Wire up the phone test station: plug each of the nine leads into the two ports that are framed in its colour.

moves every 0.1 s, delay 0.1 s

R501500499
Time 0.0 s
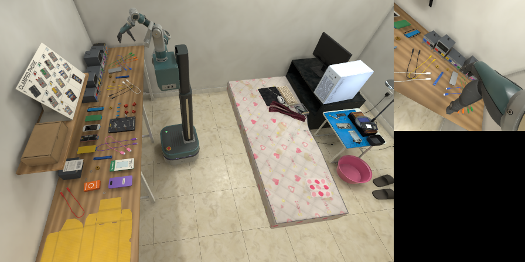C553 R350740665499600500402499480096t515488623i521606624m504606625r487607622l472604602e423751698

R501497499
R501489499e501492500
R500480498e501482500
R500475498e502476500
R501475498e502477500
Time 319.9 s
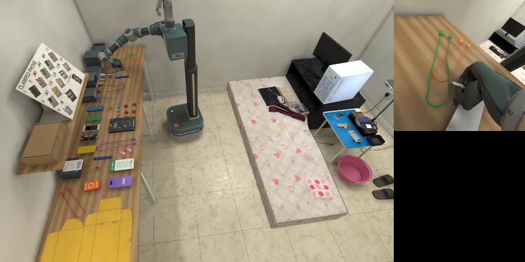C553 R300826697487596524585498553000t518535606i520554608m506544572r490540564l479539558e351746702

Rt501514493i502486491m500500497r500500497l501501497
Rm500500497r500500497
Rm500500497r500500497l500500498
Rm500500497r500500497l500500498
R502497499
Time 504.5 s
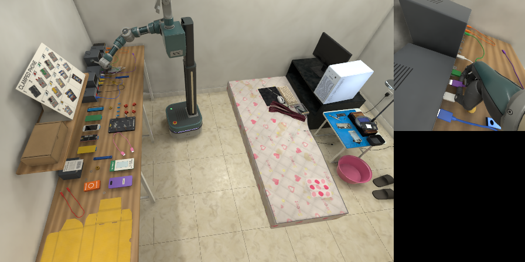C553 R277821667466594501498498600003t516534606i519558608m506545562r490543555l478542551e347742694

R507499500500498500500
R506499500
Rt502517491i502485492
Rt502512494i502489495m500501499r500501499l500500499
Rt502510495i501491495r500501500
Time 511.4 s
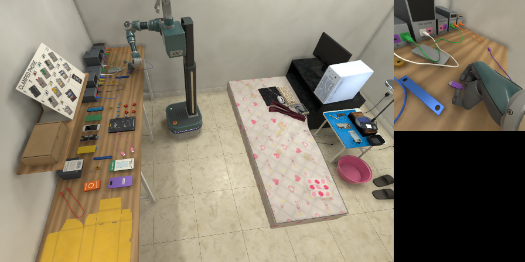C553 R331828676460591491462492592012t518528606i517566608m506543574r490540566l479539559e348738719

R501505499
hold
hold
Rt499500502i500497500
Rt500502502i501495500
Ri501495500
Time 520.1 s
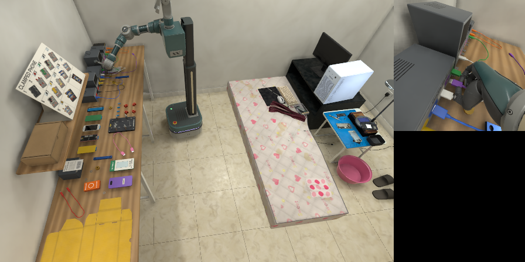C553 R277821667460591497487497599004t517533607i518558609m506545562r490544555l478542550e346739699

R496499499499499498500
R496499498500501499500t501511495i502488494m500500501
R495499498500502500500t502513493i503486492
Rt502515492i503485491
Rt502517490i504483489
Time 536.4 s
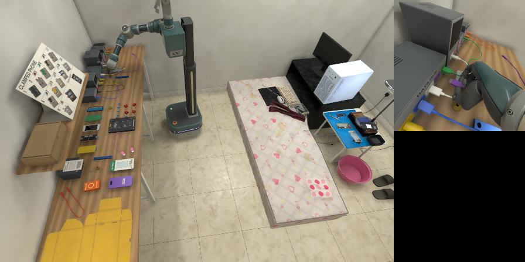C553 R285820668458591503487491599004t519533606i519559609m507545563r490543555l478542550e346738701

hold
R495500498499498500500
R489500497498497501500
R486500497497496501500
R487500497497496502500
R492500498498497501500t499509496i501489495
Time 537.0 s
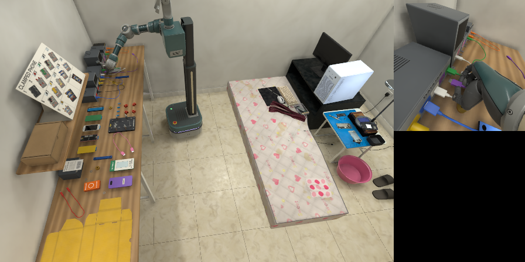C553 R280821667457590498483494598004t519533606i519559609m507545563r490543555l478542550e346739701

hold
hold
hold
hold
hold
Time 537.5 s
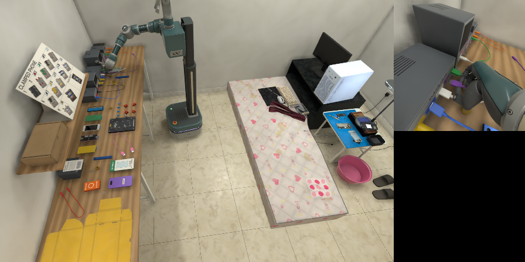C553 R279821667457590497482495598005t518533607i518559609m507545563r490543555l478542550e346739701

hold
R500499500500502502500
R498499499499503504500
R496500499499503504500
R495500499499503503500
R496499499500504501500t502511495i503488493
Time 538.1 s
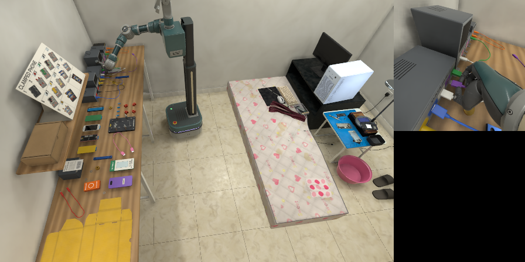C553 R277820667453588497486496599004t517533607i518559609m507545563r490543555l478542550e346740700

R496500499500504501500t502513494i503486492
Rt502515492i503485490
R497501500500500500500t503517491i502483489
R498501500t503518490i501482488
Rt504520488i503480486
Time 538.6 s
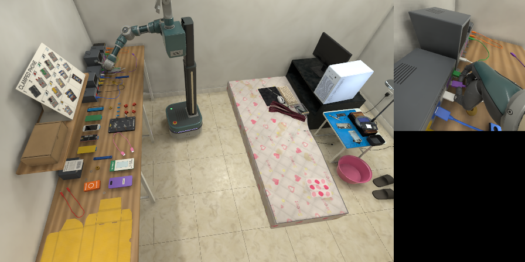C553 R276820667452588499489495599004t516533606i519559609m507545563r490543555l478542550e346740698

hold
hold
Rt504520489
hold
hold
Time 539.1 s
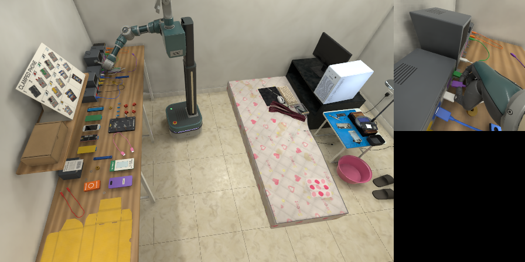C553 R276820667453588499489495599004t516533606i518559609m507545563r490543555l478542550e346740698

R502502500499499500500
R505502500499498500500
R507502501
R507501501499498500500
hold
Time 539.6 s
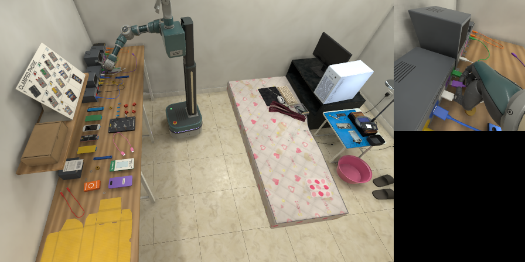C553 R278820667453588497487496599004t516533606i518559609m507545563r490543555l478542550e346740701

R504500500500499500500
Rt503519489i504481487
Rt503514493i503485491m500500499
Rt502510496i502489494
Rt502512494i502487492
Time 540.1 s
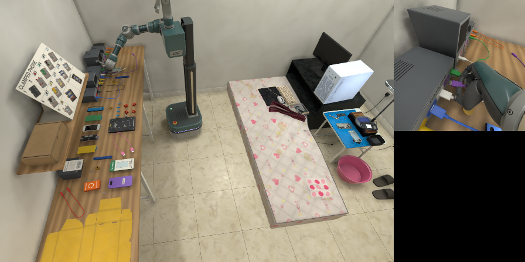C553 R278821667453588497486496599004t517533606i519559609m507545562r490543555l478542550e346739701

Rt502510495i502489493
Rm500500501
hold
hold
hold
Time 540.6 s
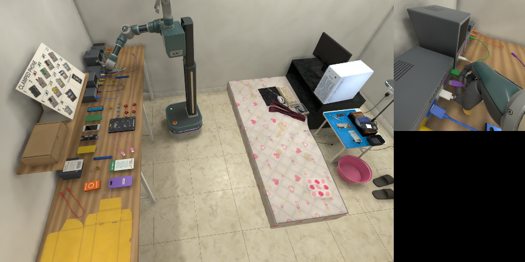C553 R278821667453588497486496599004t517533606i521559609m507545563r490543555l478542550e346739701

hold
R499499499499503500500
R498498498499506501500
R496498497499508501500
R495498497499507501500
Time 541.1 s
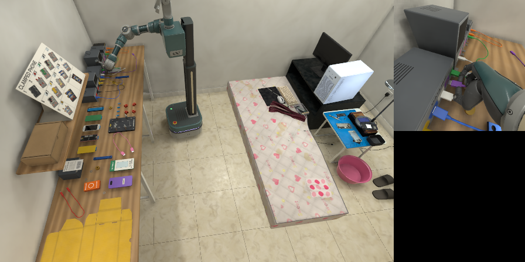C553 R277820667452588499493497600004t517533606i521559609m507545563r490543555l478542550e346740699

R495499498499505501500t502511495i500488493
R496500499499504500500t502513494i500486492
R497500500500502500500t503515492i501484490
R497500500t503517491i501482488
Rt504518490i502481487
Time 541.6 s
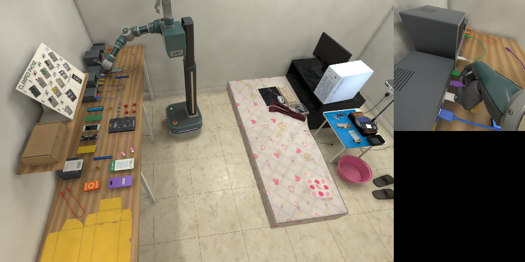C553 R276820666452587501499498600004t515534606i518559609m507545563r490543555l478542550e347742696

Rt505520489i505479485
hold
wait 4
R501501500
R503501500500499500500
R505501501500498500500
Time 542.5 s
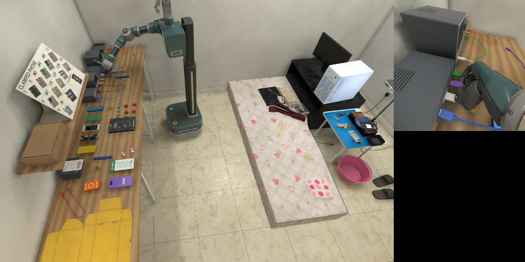C553 R276820666451587501498498600004t515534606i518559609m507545563r490543555l478542550e346741696

R507500501501498501500
Rt504518491i504481487
R504499500500499500500t503513494i503485491m500500499
Rt503509496i502489494
R501499499500500500500
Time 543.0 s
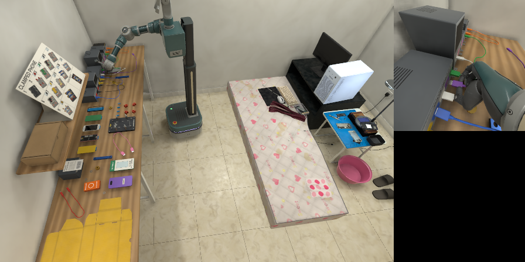C553 R278820667451587500496498600004t516534606i519559609m507545562r490543555l478542550e346741699

R501499499
Rm500500501
hold
hold
hold
hold
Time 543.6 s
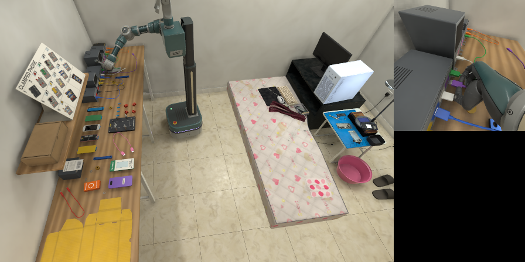C553 R278820667451587500496498600004t517533606i518559609m507545563r490543555l478542550e346741698

R500500500501499498500
R499501500501499496500
R497502499501499496500
R496502499500500497500t502511495i502488493
R496502500500502498500t502513494i503486492
R497502500t503514493i503485491
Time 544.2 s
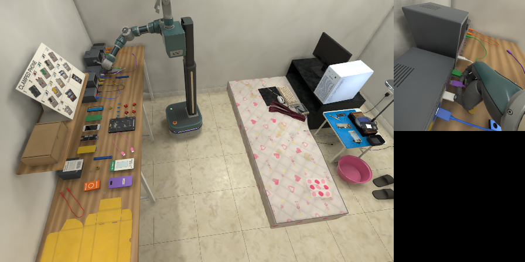C553 R277821667456590500495498600004t515534606i518559609m507545563r490543555l478542550e347741696

R497502500501502500500t504516491i504483489
Rt505518491i504481488
Rt505519489i504480486
hold
hold
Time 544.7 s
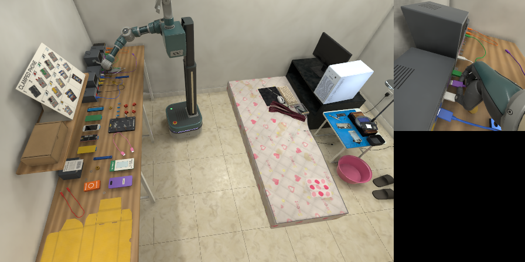C553 R276820667456590501497497600003t514534606i518559609m507545563r490543555l478542550e347742695

hold
hold
hold
hold
R500502501
R503502502501499501500
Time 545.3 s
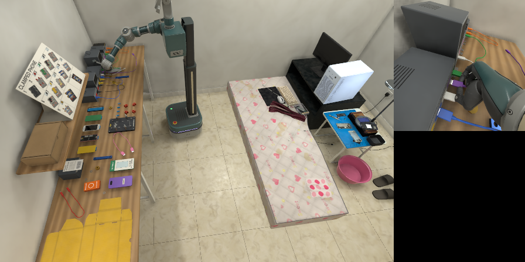C553 R277821667456590501497498600003t515534606i518559608m507545563r490543555l478542550e347742695

R505502502
R506502502501499500500
hold
hold
hold
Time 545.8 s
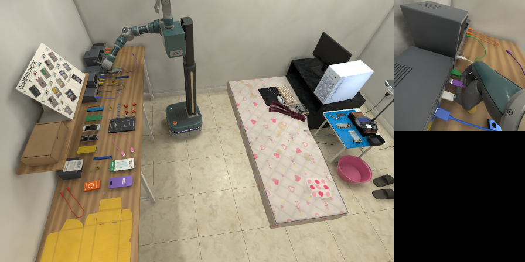C553 R278821667456590500495497600003t518534606i518558608m507545563r490543555l478542550e346741697

hold
hold
hold
hold
R507499501502500501500
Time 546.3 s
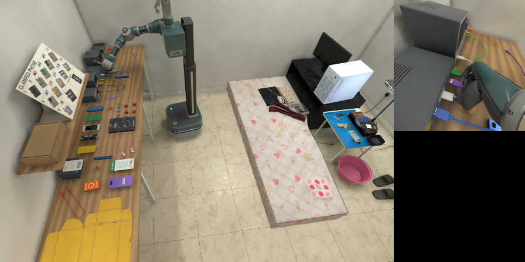C553 R278821667456590501495497600003t518534606i518558608m507545563r490543555l478542550e346741697

R513496502503499501500
R525491504504498500500
R536487505504496500500t502516491i504484490
R549484508503494500500t501512494i502488493m500500499r500500499
R557485510502491499500
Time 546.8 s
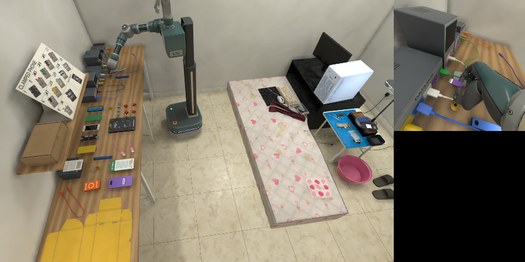C553 R292816669455589503490492599004t517534606i518558608m507545563r490543555l478542550e346735706

R562493511502490498500t502514493i503486492
R563502511501489498500t502516492i503484491r500500501
R561513511501490498500t502518490i504482489m500500501e503502517
R556519510500490498500t503519489i504481488
R545523508501493499500t503520488i503480486
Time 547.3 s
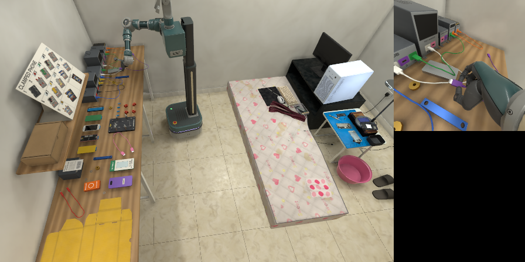C553 R325820675458591495470491595003t517534606i518558608m507545563r490543556l478542550e347734718

R531523505500496499500t504519489i504482488
R516521502t503514493i503485492m500500499r500500499
R507517500t502510496i502490495
R502510500
R501505499i502489494
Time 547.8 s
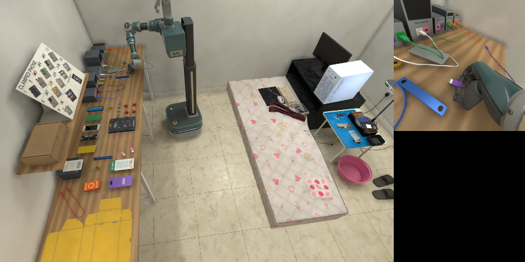C553 R330828676459591494468491594004t518534606i519559609m507545562r490543555l478542550e348740718

Rt501511495i501488493
Rt502513494i502486491m500500501r499500500
Rt502514493i504484490
Rt502516492i504483489
R501500499t502518490i504481488
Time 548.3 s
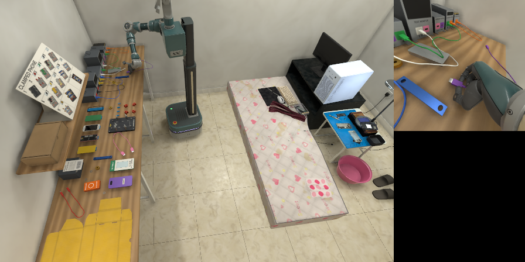C553 R331828676459591494468492594004t518534606i518559608m507545563r489543555l478542550e348740718

Rt502518491
hold
hold
R501499499
hold
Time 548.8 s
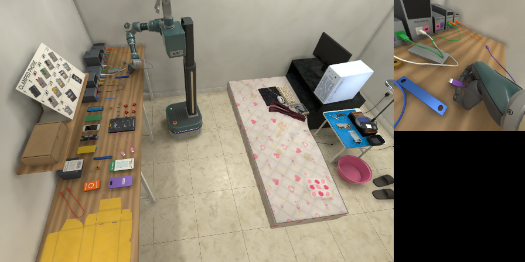C553 R331828676459591494468492594004t518534606i519558608m507545563r489543555l478542550e348740718

hold
hold
Ri503482489
R501500500t501509496i501491495
Rt500499500i500499500
Ri500501500
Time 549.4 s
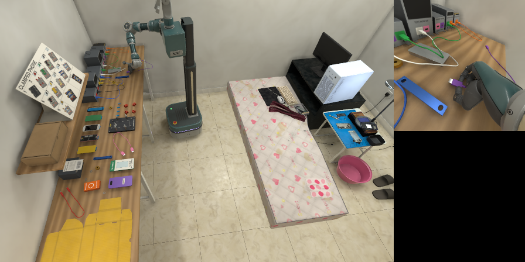C553 R331828676459591494468491594004t518533606i518559609m507545563r489543555l478542550e348740718

Rt500498500i500501500
Rt500497500i500501499
Rt500496501i500502499
Rt500496500i500502499
hold
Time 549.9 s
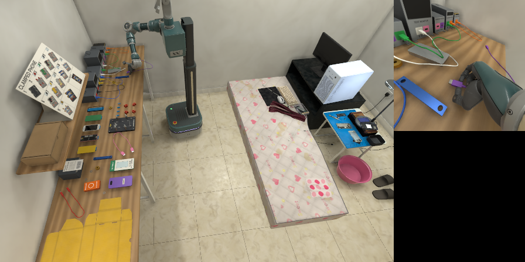C553 R331828676459591494468491594009t518530606i518562608m507545563r489543555l478542550e348740718

hold
Rt499498501
hold
Rt499499501
hold
R503502499
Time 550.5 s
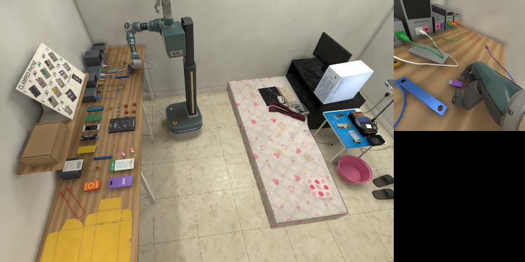C553 R331828676459591494468492594011t517528606i518563608m507545563r489543555l478542550e348740718

R505507500500499500500t500498501i500499500m500499503r500499502l500499502
R505508500t499503501i500495500m500498512r501497511l501497509
R504507501501499500500t498502502l501497509
Rt497502502i500495500
Rt497500501i500498499m500501502
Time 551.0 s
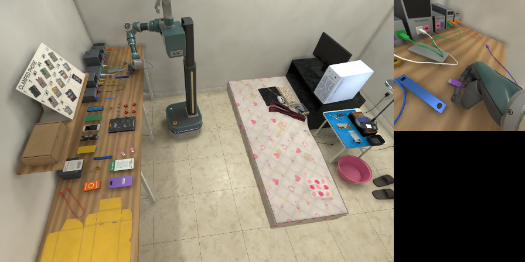C553 R331828675458591493467492594005t521531605i518560608m507543574r490540565l479539559e348740717

R502506501t497505498i501493496m500500498r500501498l500500498
Rt498510496i502489493m500500497r500500497
Rt498511496i502488493m500500497l501500497
Rt498512496i503486493m500500497r500500497l501501497
Rm500500497r500500497
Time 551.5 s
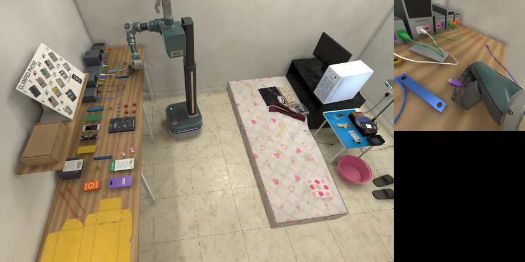C553 R332828675459591493467492594004t521533605i518560607m507543571r491540563l479539557e348740717

Rm500500497l500500498
Rm500500497r500500497l500500498
R501505502t499515492i504482489m500500497l500500498
R501502501t499516492m500500497r499500497l500501498
R500496501t499517491m500500497r499501498l500501498
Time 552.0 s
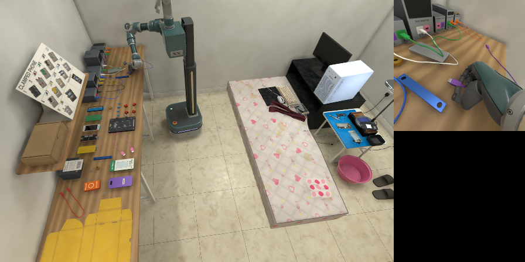C553 R332828675459591494467492594004t521533605i518559608m507543566r490540559l479540553e348740717

R498487500
R491477497500502500500
R482471494500504500500t501512493i503486491m500501498r500501499l500501499
R467473491500506501500t500507496i502490494r500501498
R453479489500507501500t500506497i502491495
